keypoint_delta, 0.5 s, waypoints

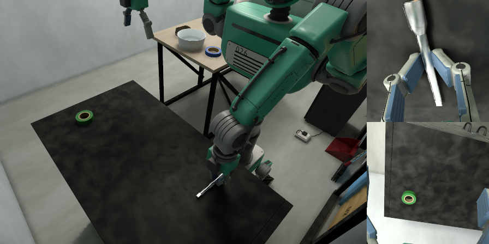R -143 330 772, 0 100 0, 68 0 -73, 116. L 126 597 362, 0 100 0, 67 0 -74, 12. Base. Camera 1510, 3 70 71, 100 -4 0

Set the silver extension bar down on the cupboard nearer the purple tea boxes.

R500500500500500500500500500 L499499500524501475478501526 B500500500
